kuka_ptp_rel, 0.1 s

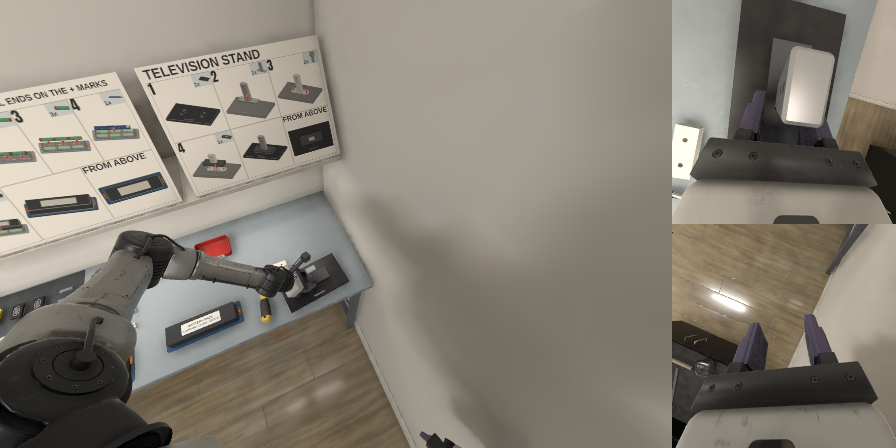R joints -14 31 -20 124 54 -81 117, 262 -157 181, -5 57 -82, 100 9 0, 48. L joints 23 55 -77 85 -7 -18 -108, 418 349 39, 59 -21 -78, -34 -94 0, 43. Torso joints 576. Base. Head 40 56. Camera 215 46 913, 43 36 -83, 64 -77 0

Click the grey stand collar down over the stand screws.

R: PTP_REL {A1 -0.05, A2 0.03, A3 0.02, A4 0.03, A5 0.01, A6 0.01, A7 0.00}
L: PTP_REL {A1 -0.05, A2 0.14, A3 -0.04, A4 0.18, A5 -0.27, A6 0.07, A7 -0.21}
L: GRIP(33.3)
